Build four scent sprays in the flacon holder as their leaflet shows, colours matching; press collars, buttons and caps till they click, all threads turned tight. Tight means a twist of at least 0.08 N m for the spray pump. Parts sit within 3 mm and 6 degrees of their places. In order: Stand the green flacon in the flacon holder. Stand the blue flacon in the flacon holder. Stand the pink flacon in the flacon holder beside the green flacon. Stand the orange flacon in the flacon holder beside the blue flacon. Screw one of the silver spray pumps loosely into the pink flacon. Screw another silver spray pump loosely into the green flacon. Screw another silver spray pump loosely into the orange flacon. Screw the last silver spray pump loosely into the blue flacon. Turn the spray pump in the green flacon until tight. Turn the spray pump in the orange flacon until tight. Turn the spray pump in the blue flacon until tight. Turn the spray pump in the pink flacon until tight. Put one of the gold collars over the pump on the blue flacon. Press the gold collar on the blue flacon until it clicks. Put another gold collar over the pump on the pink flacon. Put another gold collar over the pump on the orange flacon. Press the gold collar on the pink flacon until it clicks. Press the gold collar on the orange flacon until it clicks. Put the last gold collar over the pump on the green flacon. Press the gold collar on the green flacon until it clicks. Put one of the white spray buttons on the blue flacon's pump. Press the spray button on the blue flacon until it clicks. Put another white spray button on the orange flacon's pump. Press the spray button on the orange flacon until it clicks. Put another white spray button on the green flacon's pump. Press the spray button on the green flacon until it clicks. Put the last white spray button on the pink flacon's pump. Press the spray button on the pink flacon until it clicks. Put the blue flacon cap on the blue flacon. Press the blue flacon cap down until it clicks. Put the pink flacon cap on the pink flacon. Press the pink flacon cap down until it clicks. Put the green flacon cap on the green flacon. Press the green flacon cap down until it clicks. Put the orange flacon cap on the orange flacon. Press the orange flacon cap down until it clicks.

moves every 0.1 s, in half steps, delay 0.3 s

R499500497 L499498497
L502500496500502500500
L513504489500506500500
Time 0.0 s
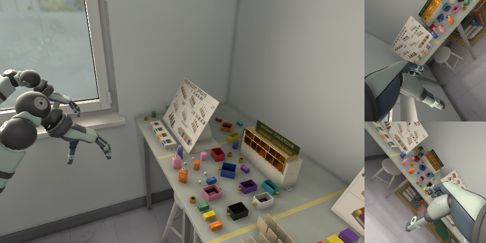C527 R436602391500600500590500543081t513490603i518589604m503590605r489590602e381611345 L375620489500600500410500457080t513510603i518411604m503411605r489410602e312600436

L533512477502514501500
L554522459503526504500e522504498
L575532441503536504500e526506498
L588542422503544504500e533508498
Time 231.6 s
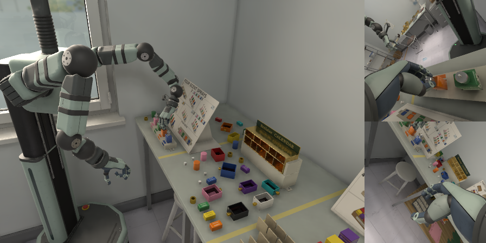C527 R442653427500600500582500557048t513509605i520569605m506570605r492533555e429542419 L479659541500600500562500579008t517471604i522447606m504452604r491465549e454565555

L496498498500510500500t498491497i497514495r500499499
Lt500485495i497517494m501500500
Lt502478491i496520492m500504498
Lt503474488i496522491m500506497
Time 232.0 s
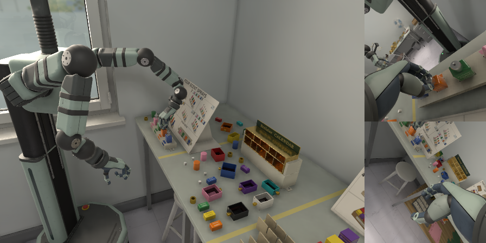C527 R443653427500600500582500557048t513509605i520569605m506570605r492533555e429542419 L479658541500600500577500563008t512471604i521447606m505454603r491464547e454569554

Li496522490
Lt506484494i500515495
L497500508t505493497i501507498
Lt503496499m500506498
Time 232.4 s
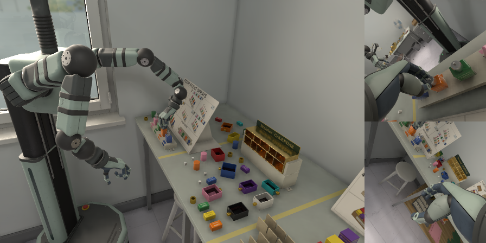C527 R442653427500600500582500557048t513509605i520569605m506570605r492533555e429542419 L479658540500600499578501563000t510460600i517455604m505454603r491464547e454569554

Lt502498499i499503499m500505498
L497500510t502507502i500496500m500499500r500501503
L497498510t501518504i501488501m500491501r500500505
Lt501522505i502485501m500488501r500502507
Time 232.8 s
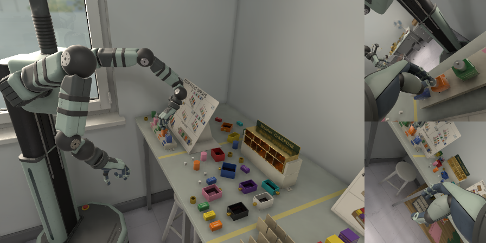C527 R442653426500600500582500557048t513509605i520569605m506570605r492533555e429542419 L479658539500600499578501563000t512458600i519457604m506453604r491464547e454569554

L499500510502488500500t502525505i500488501m500491501r500502506
L501504514502466500500t504527505
L499504514500442500500t505526504
L495502508500422500500t505512501
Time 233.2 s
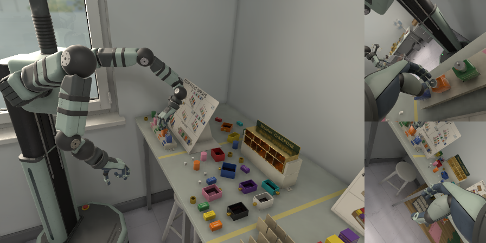C527 R442653426500600500582500557048t513509605i520569605m506570605r492533555e429542419 L479658539500600500576500565011t509466601i521443605m506442605r491466554e454568554

L494496503500410500500t500498500
L496496500500406500500t499492500e488448523
L496498500500412500500
L496498500500428500500t499495500
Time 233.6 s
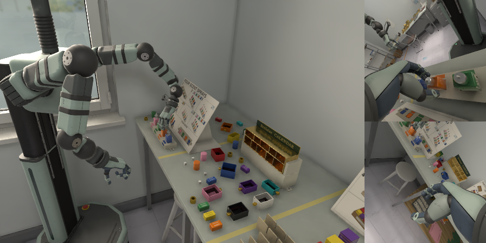C527 R443653427500600500582500557048t513509605i520569605m506570605r492533555e429542419 L479659541500600500534500594035t514488605i520441605m506441605r491467555e453559556

L498498500500450500500
L500498500500476500500
hold
hold
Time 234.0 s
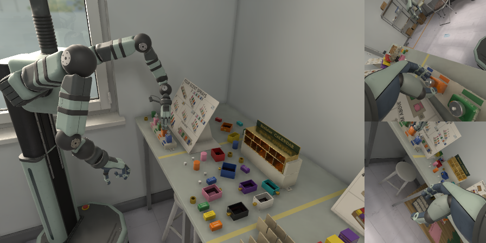C527 R442653427500600500582500557048t513509605i520569605m506570605r492533555e429542419 L479658541500600499482501598027t513481605i520441605m506441605r491467555e450551560

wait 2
L498500500t500496500i500502500m500503500
L498500500500504500500t500495500i500506500m500505500
Lt500495500i500509500m500505500
Lt500495500i500505500m500505500
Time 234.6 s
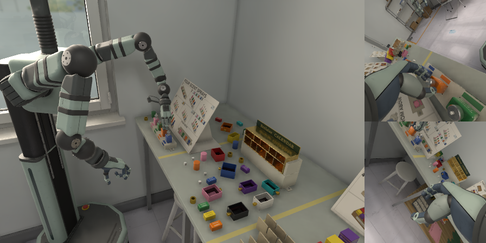C527 R442653427500600500582500557048t513509605i520569605m506570605r492533555e429542419 L479658541500600499479500598025t513480605i520441605m506442605r491467555e450551560

Lt500495500i500505500m500505500
Lt501493498i499504499m500503499
Lt503477490i498512495m499509495r500499498
L498500500500502500500t505464480i497519491m499516491r500500497
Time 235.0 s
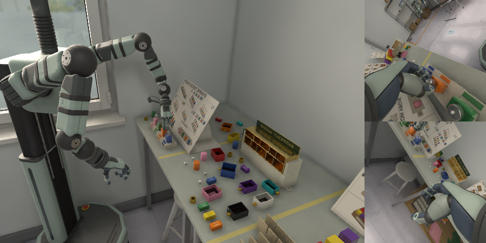C527 R442653427500600500582500557048t513509605i520569605m506570605r492533555e429542419 L479658541500600499480500598015t513475605i520447605m506447605r491467555e450551560

L498498500500518498500t506462477i497521490m499517490
L498498500500536498500r500500498
L498498500500554500500i496522490m498518490r500500498
L498498500502564500500t505465479i499524489r500500498
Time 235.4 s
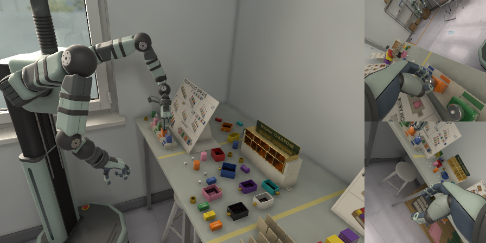C527 R442653427500600500582500557048t513509605i520569605m506570605r492533555e429542419 L479658541500600499485501599010t513471604i521448605m506449605r491466553e451552559

L498500500502570500500t504466479r500500498
L498500498500572500500
L498498498500572500500t500466479i499525488m502515491r500499498
L498498498500570500500
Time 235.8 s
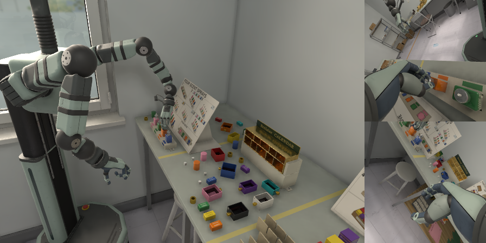C527 R442653427500600500582500557048t513509605i520569605m506570605r492533555e429542419 L479658541500600500523500597008t516470603i517446606m503451604r491466551e452556558

L496498498500560500500t495468481m502511493r500499498
L496498498500546500500t493474484r500499498
L496498500500526500500t489482491i498523490m504507496
Lt487479489i498524489m503507496r500499499
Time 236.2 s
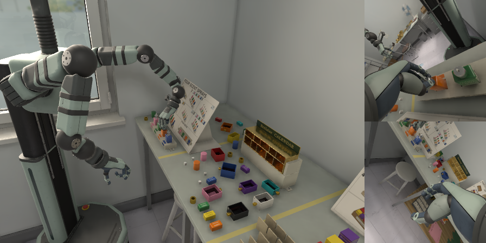C527 R443653427500600500582500557048t513509605i520569605m506570605r492533555e429542419 L479659540500600500571500571003t521465602i519446606m501454603r491465548e454567555

Lt486476487i498526488
Lt485474485
Lt486475486i498524489m500504497
Lt486476487i497522491m500503498
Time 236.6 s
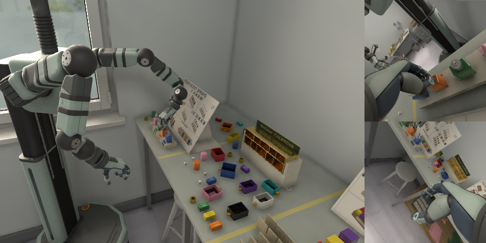C527 R442653427500600500582500557048t513509605i520569605m506570605r492533555e429542419 L479659540499600500579501562006t521468603i519445606m504455603r491464547e454569554

Lt494487495i500512496m500502499
L496496500t513505503i502496502m500500501
Lt512509504i502489503m500502500
Lt511509503i502490502m500501499
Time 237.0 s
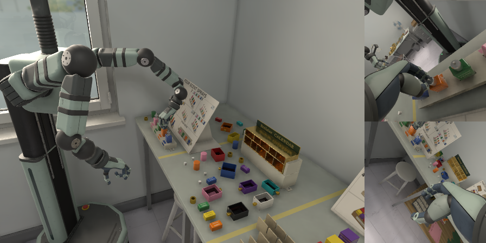C527 R442653427500600500582500557048t513509605i520569605m506570605r492533555e429542419 L479659540499600500578501562000t507460599i517455603m505453603r491464547e454569554

Lt509509502m500500499
Li501497500m500499499
Lt510515503i500495500m500495500
Lt508523504i500493500m500489502r500501504
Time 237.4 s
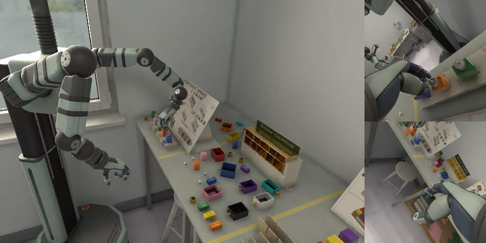C527 R442653426500600500582500557048t513509605i520569605m506570605r492533555e429542419 L479658539500600499579501562001t512463601i520444605m504453603r491464547e454568554

Lt508527504i500496500m500489502r500502505
Lt507528504i500499500r500502506
Lt507527503i500502500m501496501r500501504
L499494516t508526502r500500503
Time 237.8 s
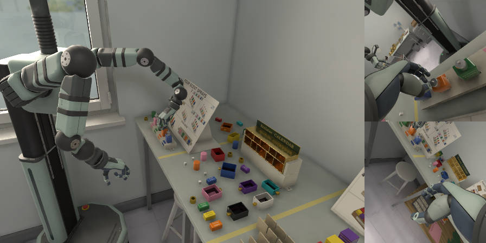C527 R442653426500600500582500557048t513509605i520569605m506570605r492533555e429542419 L479658538500600499579501561016t512470602i520438605m505444604r491465550e454568554

L498474504t499501500
L498458498502498500500t495489500e496462500
L496456494504496500500t495487500r500500501e496460500
L501466494514486503500e496468496
